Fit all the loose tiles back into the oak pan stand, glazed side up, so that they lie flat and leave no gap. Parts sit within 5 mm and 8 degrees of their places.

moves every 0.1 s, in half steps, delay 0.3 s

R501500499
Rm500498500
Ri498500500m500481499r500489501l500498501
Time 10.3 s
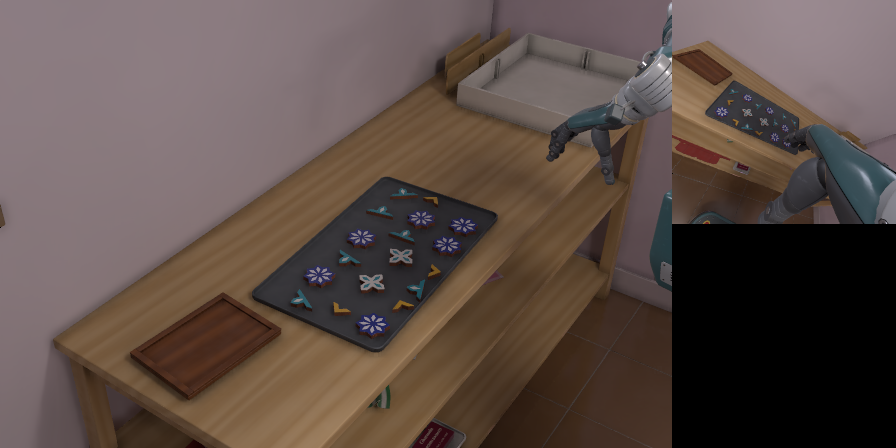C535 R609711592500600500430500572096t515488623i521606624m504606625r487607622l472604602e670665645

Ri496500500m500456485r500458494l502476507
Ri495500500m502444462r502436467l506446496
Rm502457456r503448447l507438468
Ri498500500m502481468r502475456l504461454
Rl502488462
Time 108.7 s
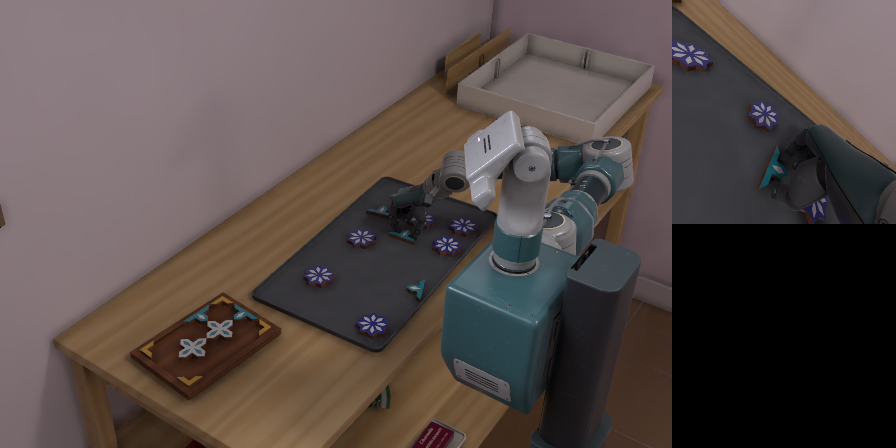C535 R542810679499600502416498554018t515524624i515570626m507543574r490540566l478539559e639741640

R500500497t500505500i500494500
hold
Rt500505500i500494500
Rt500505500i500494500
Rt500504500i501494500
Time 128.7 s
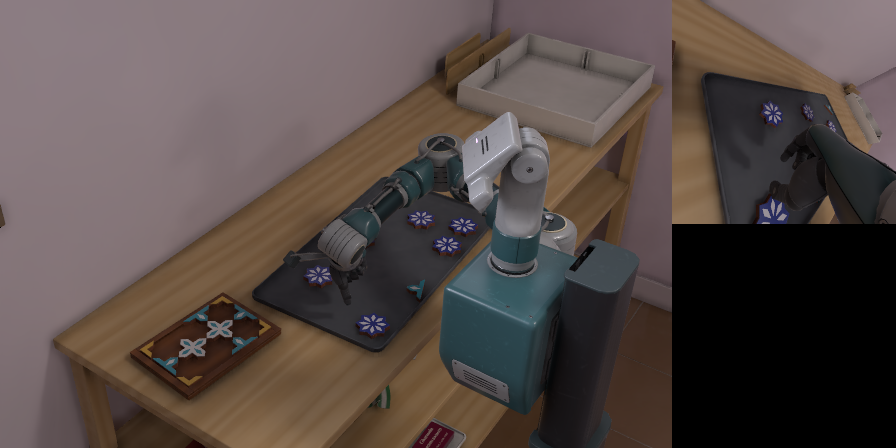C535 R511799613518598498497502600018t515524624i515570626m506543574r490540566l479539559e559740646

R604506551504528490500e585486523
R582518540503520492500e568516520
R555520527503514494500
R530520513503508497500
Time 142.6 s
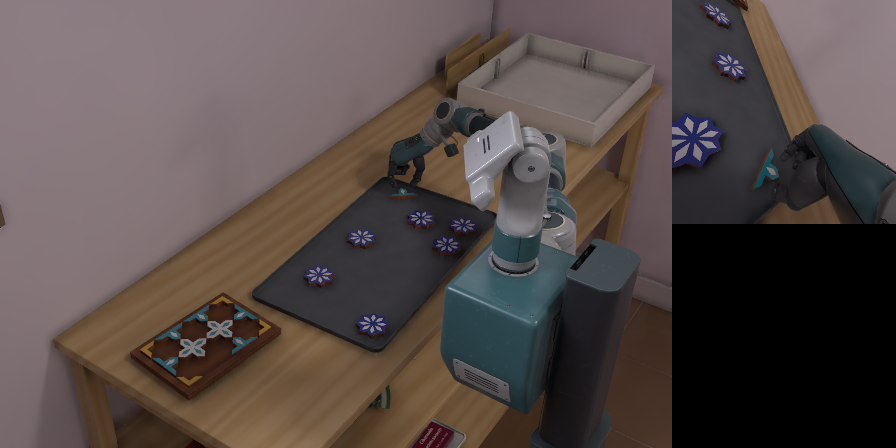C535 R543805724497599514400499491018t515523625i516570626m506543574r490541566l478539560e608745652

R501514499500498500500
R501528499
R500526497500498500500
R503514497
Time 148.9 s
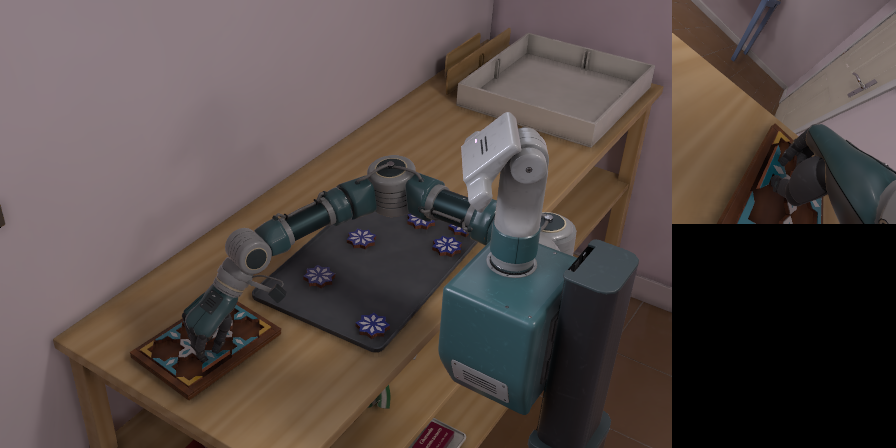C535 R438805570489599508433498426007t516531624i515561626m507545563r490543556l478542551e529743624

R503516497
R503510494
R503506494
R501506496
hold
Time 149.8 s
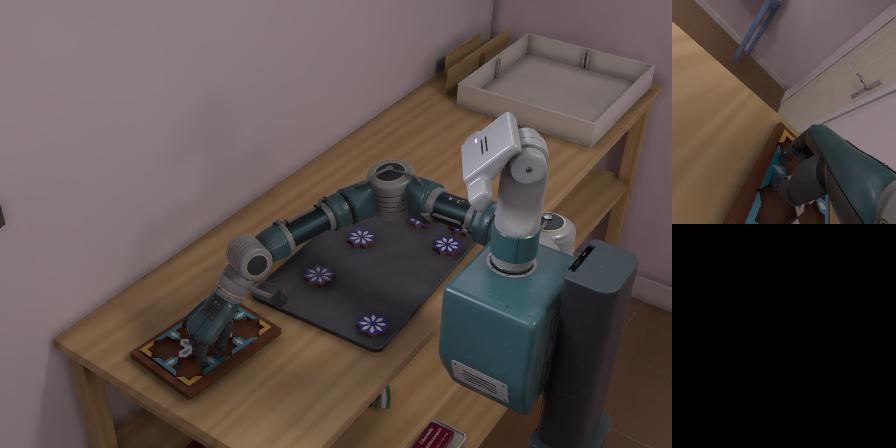C535 R438808570488599508435498424008t516530624i515562626m507545563r490543556l478542551e529745623

Ri500501500
Rt500499500i500502500
Rt500498500i500502500
R501500499t500497500i499503500
Rt500491500i500509500m500498503r500499504l501498502
Rt500484500i500513500m500499503l500499502
Rt500477499i500516499m500499507r500498507l501498506
Rt500472498i500517499m500500506l500500504
Rt500478498m499500506r500500503l500499503
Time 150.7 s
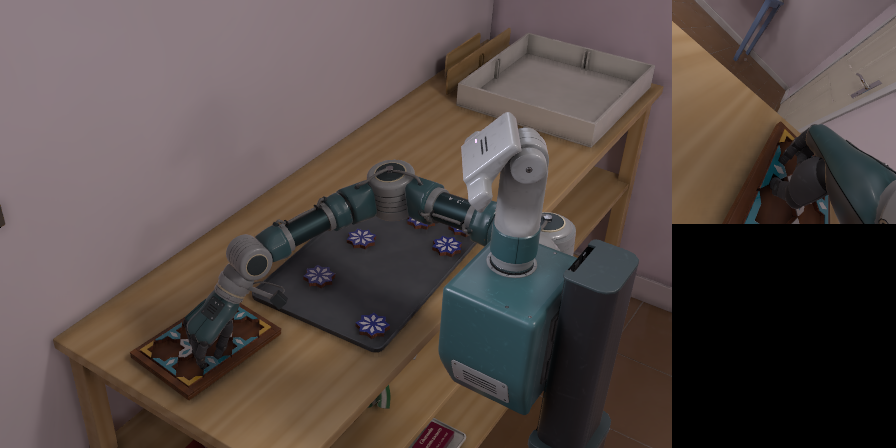C535 R438808570488599509435498424017t515524624i515569626m507544565r490542558l478541552e529745623

Rt499496500i500507500m499500504r500500502l500500502
Rt500507501m500500503r500500502
Rm500500502l501500502
R501492499t500505501r500500502
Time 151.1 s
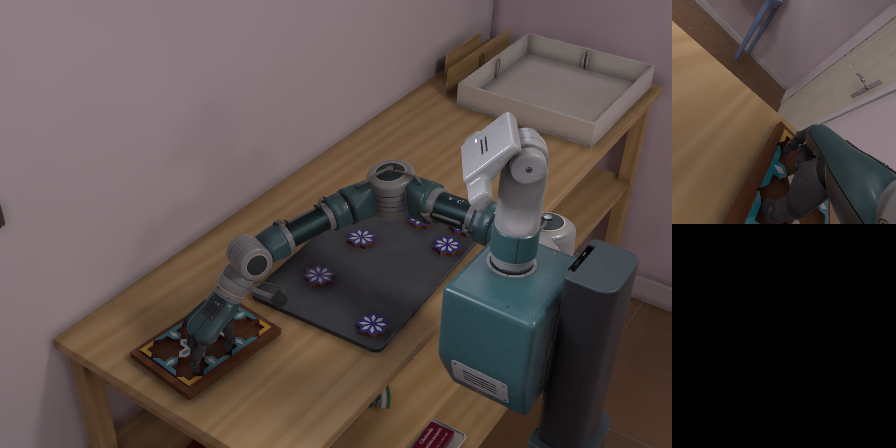C535 R438808570488599509435498424055t515495623i515587625m506544572r490541563l478540557e529746623

R501478499r500499501
R511464511500506500500l500500501
R530460535497518500500
R549468564496530501500
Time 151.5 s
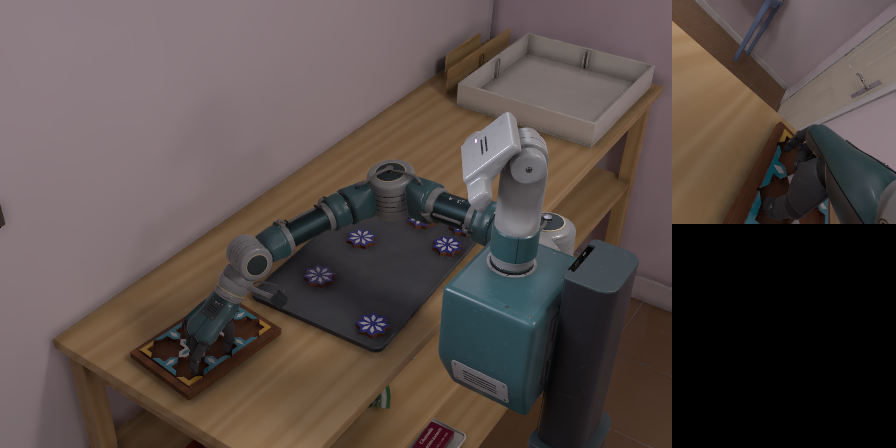C535 R438807570488599509435498424047t515504624i515589625m506544574r490541566l479539559e529745624

R566482587494540500500e576456568
R576494599494544500500
R576498602493546499500
R577500601494548497500
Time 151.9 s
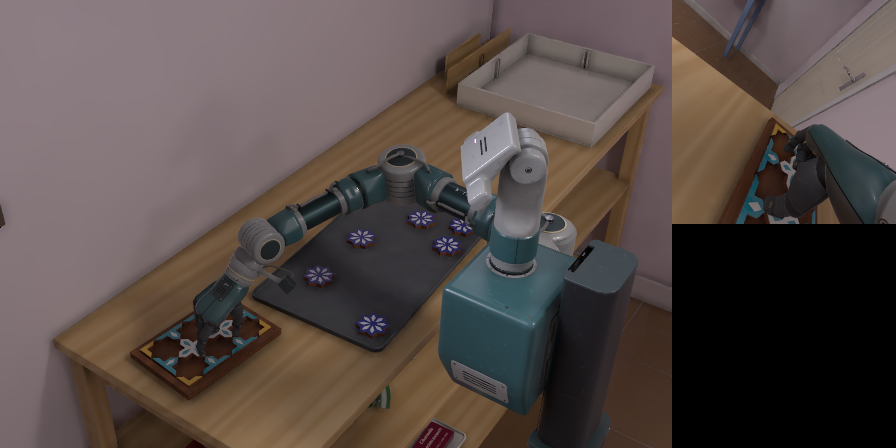C535 R446800580488599508423496436046t515505625i515589625m506544574r490540566l479539560e541736635

R575500601494548497500
R575500601494548497500e597496539
R575500601493548496500e595496530
R576500599493548496500e593500523
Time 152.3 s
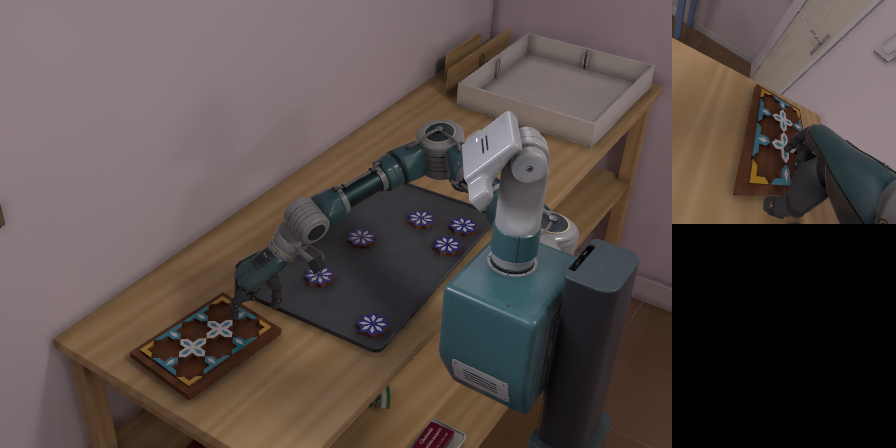C535 R463800602491599507406494467046t515505625i515589625m506544574r490540566l479539560e562734647

R575504601493546496500
R568508591494542494500
R555516572496534496500
R538520550497524497500
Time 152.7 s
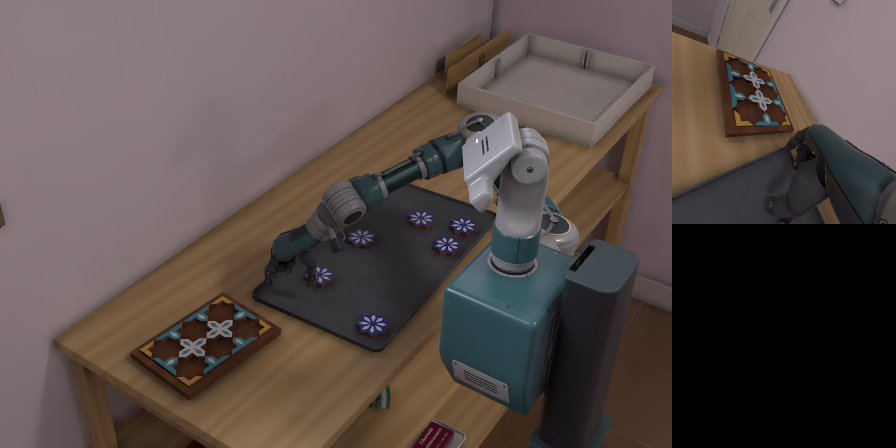C535 R480800624495600504400495502046t515505625i515589625m506544574r490540566l479539560e584734653

R521520527500514497500
R507514510
R501508501
R501500499500500500500
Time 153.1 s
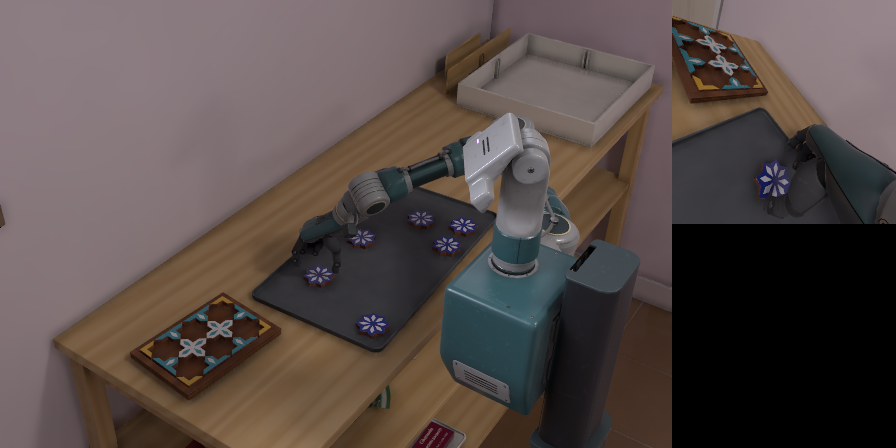C535 R491803639498600501403498525046t515505625i515589625m506544574r490540566l479539560e593737653

hold
hold
hold
hold
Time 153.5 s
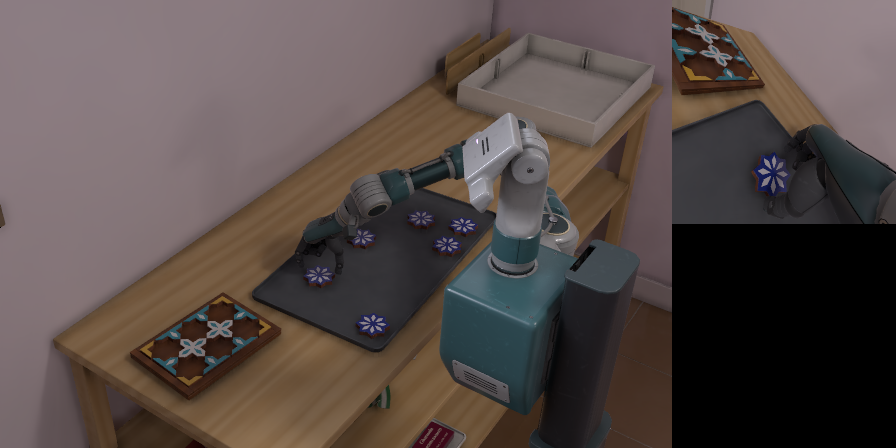C535 R491805640499600501404498526046t515505625i515589625m506544574r490540566l479539560e593737653

R499498496
hold
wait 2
R500516497
R500530497
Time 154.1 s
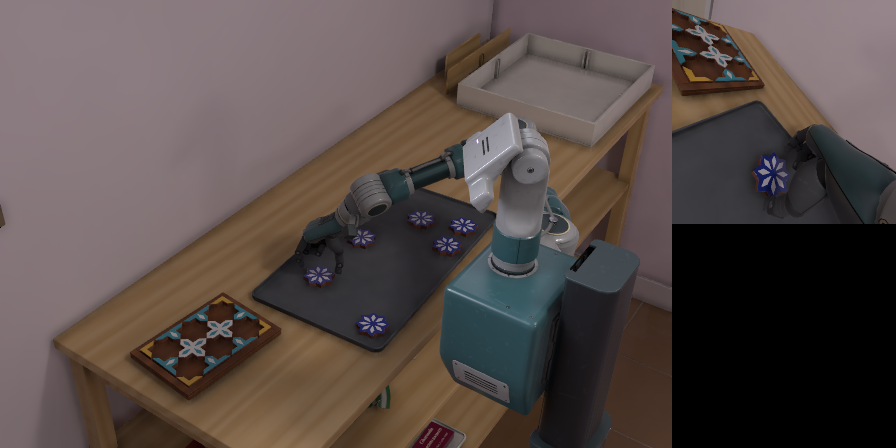C535 R491805639498600501404498526046t515505625i515589625m506544574r490540566l479539560e593737653

R501528499e494508500
R501514499e497502500
R500504497e500500500
Re500502500
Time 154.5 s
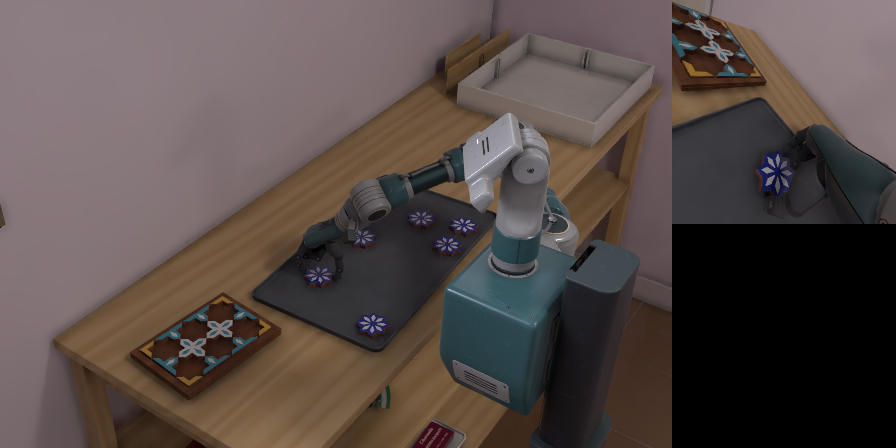C535 R491809640499600501404498526046t515505625i515589625m506544574r490540566l479539560e592739653

R500500497
hold
Rt500501500i500497500
Rt500503500i500495500
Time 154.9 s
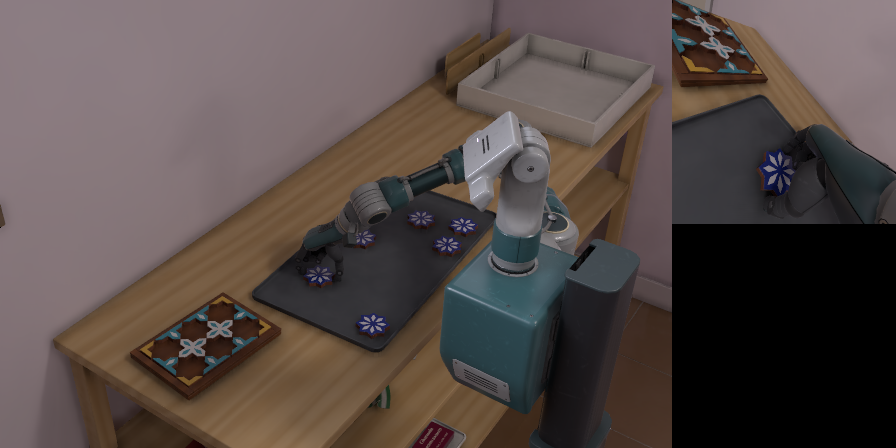C535 R491810640498600501404498526046t515505625i515589625m506544574r490540566l479539560e592739653

Ri500495500
Rt500503500i500495500
Rt500503500i500495500
Rt500503500i500495500
Rt500503500i500495500
Rt500503500i500495500
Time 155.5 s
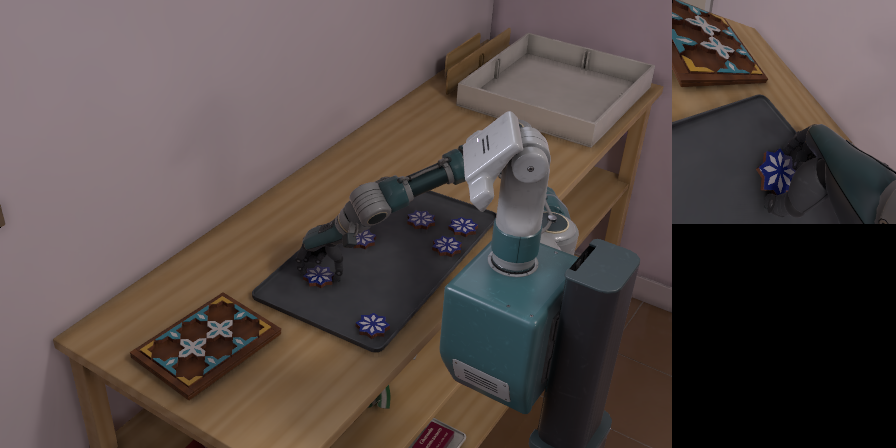C535 R491810640498600501404498526041t515507625i515583625m506544574r490540566l479539560e592739654

Rt500501500i500498500
Rt501505500i501495500m500500499r500500499l500500499
Rt501510499i501491499m500500497r500500497l500500497
Rt501511499i501489498l501500497
R500496497t500513499i501487498m500500497r500500497
R500484497m500500497r500500497l501501498
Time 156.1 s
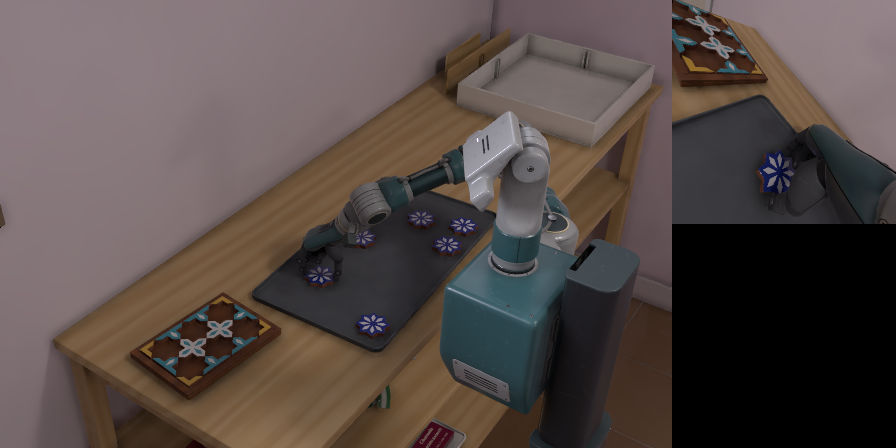C535 R491810640498600501404498526036t515510625i515578626m506544573r490540565l478540559e592739653

R497470494m500500497l500500498
R482458482501502501500m500500497r500500497l500500498
R462454467t501513499m500500497r500500497l500500498
R437464447500502500500e424482491
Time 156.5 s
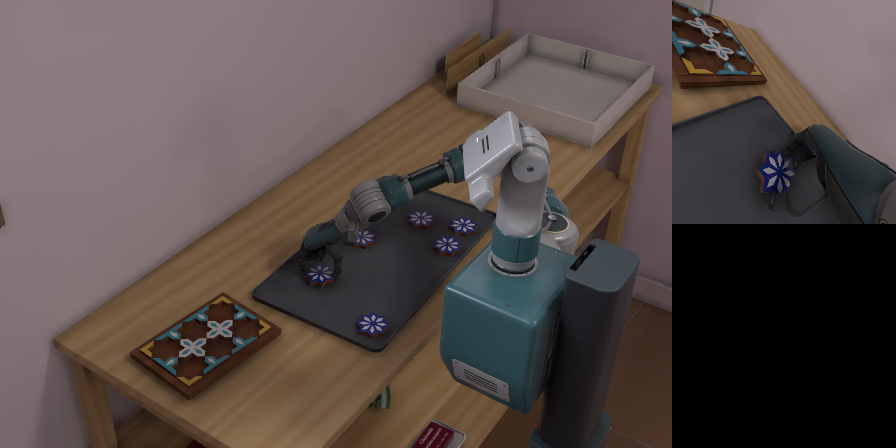C535 R491807639498600501404498526035t515510624i515577625m506544569r490540561l479540555e592738653

R417478433m500500497r500501498l500501498e400482484
R408490425501504499500
R407496423m500500497r499501498l500501498
R408498425500504500500
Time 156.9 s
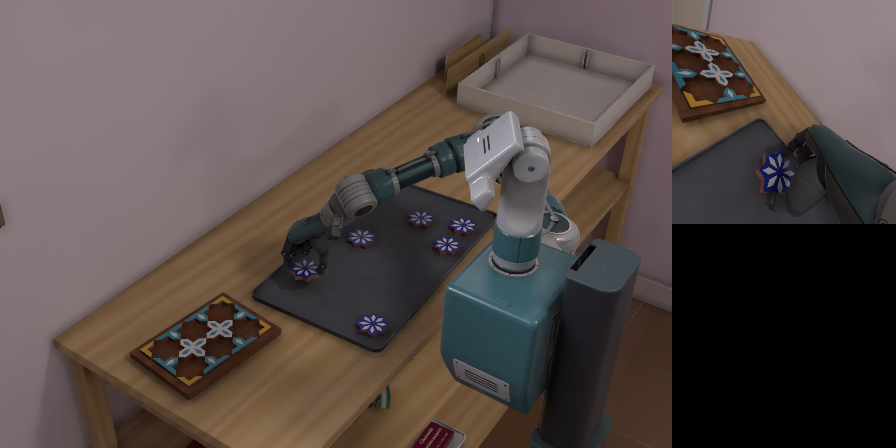C535 R480800632498600501404498528035t515511624i515577625m506544566r491540559l479540553e584735653

R408498425e397504453
R408498425500502503500m500501499r500502499l500501499e401504446
R408498425500504503500e404504437
R408502425501504501500
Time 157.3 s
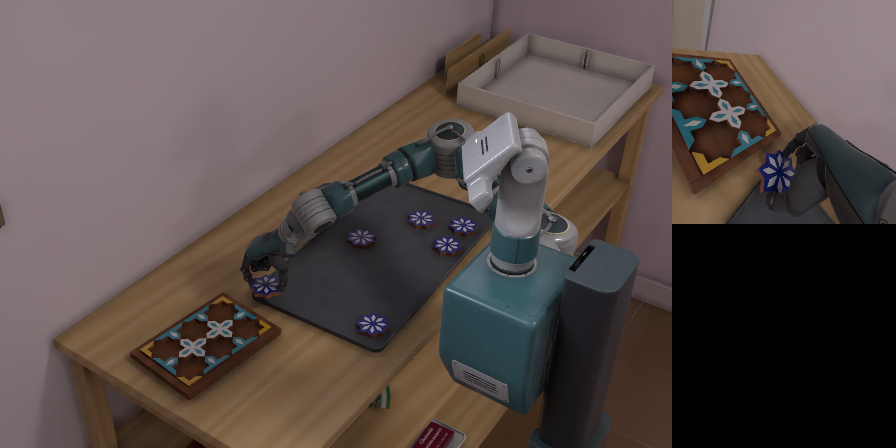C535 R460800616499600501405499530035t515511624i515577625m506544563r490541557l478541551e560735646

R411502428
R425508436501502501500
R442510450
R465512470500502503500
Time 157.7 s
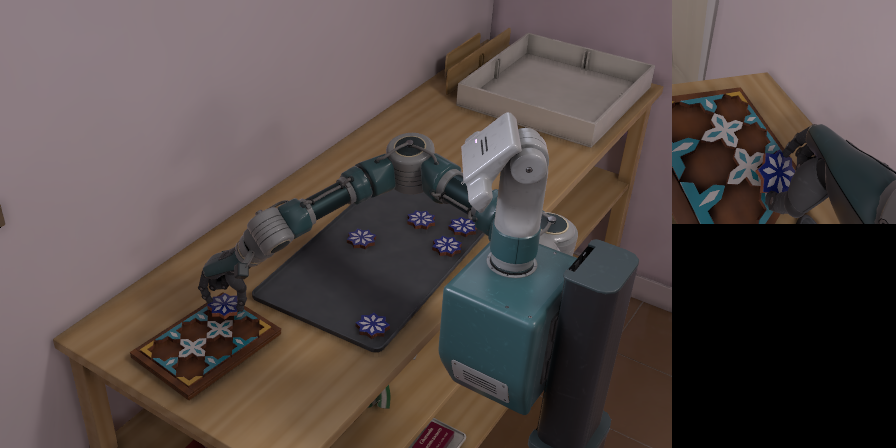C535 R439800601499600502405498532035t515511624i515577625m506545563r490542556l478542551e538736633

R482512484e480508477
R493506493
hold
R501500499
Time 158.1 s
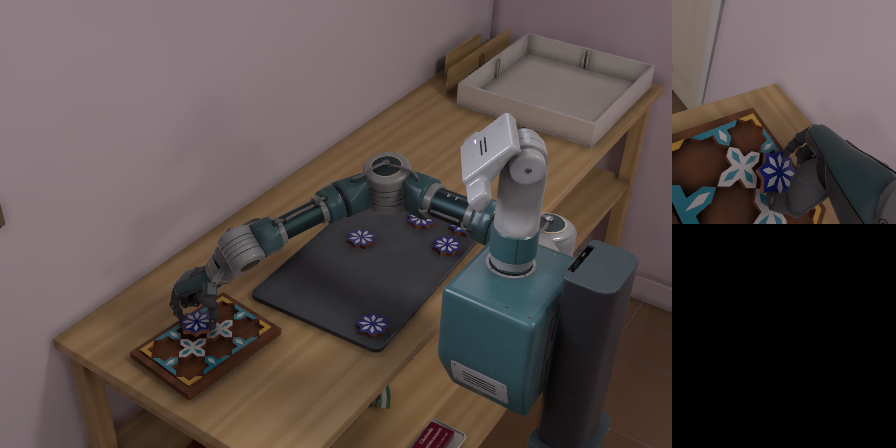C535 R428803592498600502406498534035t515511624i515577625m506545563r490542556l478542551e526740620

hold
hold
hold
hold
